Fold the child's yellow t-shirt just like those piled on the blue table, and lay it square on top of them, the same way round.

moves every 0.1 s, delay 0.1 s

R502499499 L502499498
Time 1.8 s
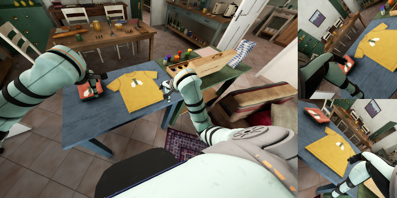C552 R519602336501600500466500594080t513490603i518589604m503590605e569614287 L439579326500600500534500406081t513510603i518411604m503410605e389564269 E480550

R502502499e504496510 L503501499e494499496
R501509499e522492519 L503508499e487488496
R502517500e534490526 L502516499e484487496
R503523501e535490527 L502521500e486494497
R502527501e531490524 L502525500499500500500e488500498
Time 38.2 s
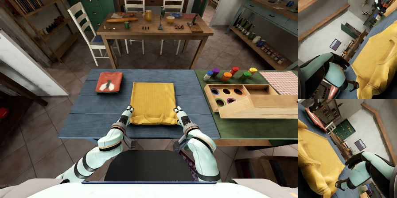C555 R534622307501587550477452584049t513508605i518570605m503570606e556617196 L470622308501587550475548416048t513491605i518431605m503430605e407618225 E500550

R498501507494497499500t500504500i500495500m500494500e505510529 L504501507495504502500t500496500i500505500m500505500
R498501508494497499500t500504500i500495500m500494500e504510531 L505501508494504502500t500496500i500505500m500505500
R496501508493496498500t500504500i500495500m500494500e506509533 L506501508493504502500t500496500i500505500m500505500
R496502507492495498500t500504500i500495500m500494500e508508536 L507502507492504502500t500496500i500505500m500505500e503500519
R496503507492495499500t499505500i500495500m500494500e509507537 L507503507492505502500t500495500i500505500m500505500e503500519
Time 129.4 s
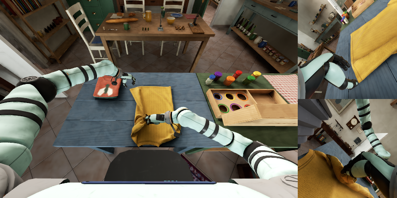C555 R495634300452587506413452511000t511543603i518537604m502543607e599604256 L462629370500600501413500451039t513486604i518435605m504435605e405561300 E500550

R507508498500497502500
R504505498
hold
hold
hold
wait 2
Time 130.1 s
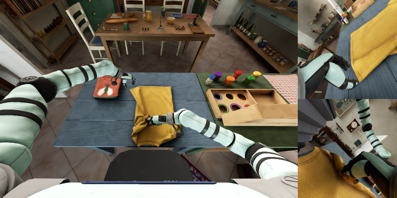C555 R497636300450587505414450509000t511543603i518537604m502543607e600604255 L462629370500600501413500451039t513486604i518435605m504435605e405561300 E500550

L503499497501504501500t500498500i500503500m500502500
L504500497502509501500t500491499i500505500m500503500
L505502497503511501500t500498500i500501500m500502500
L505503497504512501500t500492499i500504500m500503500
L505503497504513501500t500502500i500499500m500501500
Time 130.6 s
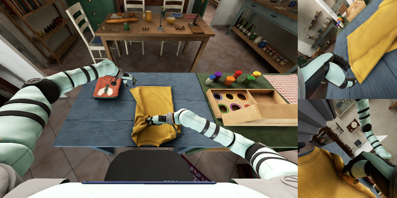C555 R497636300450587505414450509000t511543603i518537604m502543607e600604255 L463630369499600504407501464031t513482604i518438605m504438605e407564300 E500550

L506504496504513501500m500499500
L506506496505513501500m500499500
L504507497505513501500
L504507497503511501500
L504507496503509501500
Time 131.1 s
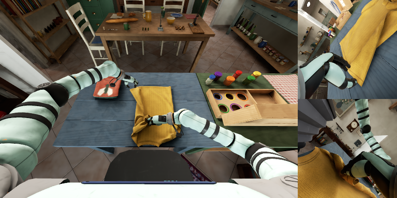C555 R497636300450587505414450509000t511543603i518537604m502543607e600604255 L466634369500599512401501490033t513483604i518437605m504438605e412570300 E500550

L503507496503508502500
L503508496502507501500
L503508497502506501500
L502508497502504501500
R501499499500500501500 L501507497502503501500
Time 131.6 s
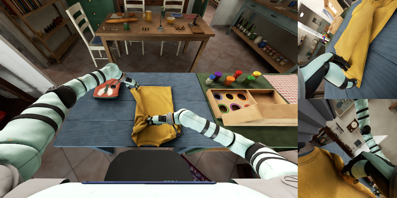C555 R497636300450587505414450509000t511543603i518537604m502543607e600604255 L467640369500599516400500503033t513483604i518437605m504438605e417574300 E500550

L501505497501502501500
L502501497501501501500
hold
hold
hold
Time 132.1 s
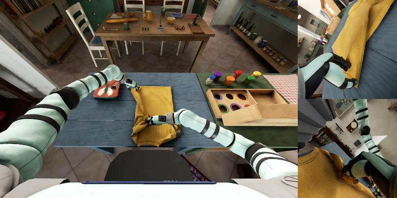C555 R497636300450586505414449509000t511543603i518537604m502543607e600604255 L467642369500598518400499505033t513483604i518437605m504438605e418575300 E500550

L500498497499500499500
L499499497498500497500
L500499497498501497500
L501499496498501497500
hold
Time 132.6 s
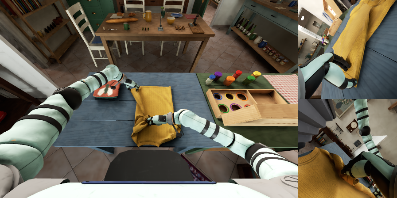C555 R497636300450586505414450509000t511543603i518537604m502543607e600604255 L467642369505599514400504506033t513483604i518437605m504438605e421576300 E500550

hold
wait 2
L500498496
L501499497
L501500497
L501500496500500500500
